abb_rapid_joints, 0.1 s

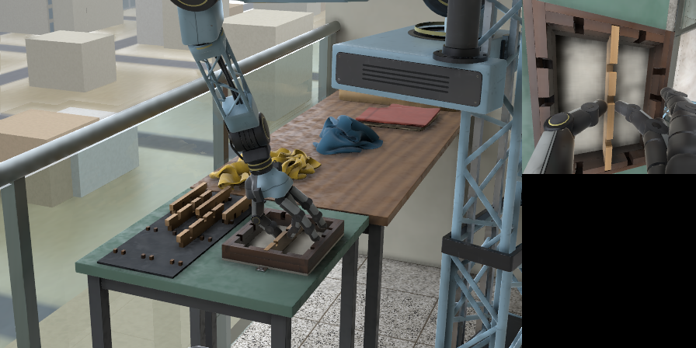R joints -29 86 -32 106 -104 -24 -73, 519 -83 38, -19 -24 -95, -93 -25 25, 10, tips 0 -15 174, 30 95 176, 0 18 178, -30 95 176. Torso joints 864. Camera -656 1460 856, 59 -74 -32, -78 -63 0
MoveAbsJ [-28.6,86.2,-31.6,106.0,-103.7,-23.6,-73.4], vmax, fine, tool0;
g_MoveTo 10.1;
Set_thumb [0.0,-15.1,173.6];
Set_index [30.3,95.2,175.9];
Set_middle [0.0,18.2,178.3];
Set_ring [-30.3,95.2,175.9];
Set_torso [863.9];

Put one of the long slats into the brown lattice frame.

MoveAbsJ [-28.9,85.3,-31.9,106.9,-103.9,-23.8,-73.5], vmax, fine, tool0;
g_MoveTo 9.9;
Set_thumb [0.0,-15.4,173.5];
Set_index [30.3,94.9,176.0];
Set_middle [0.0,17.1,177.8];
Set_ring [-30.3,94.9,176.0];
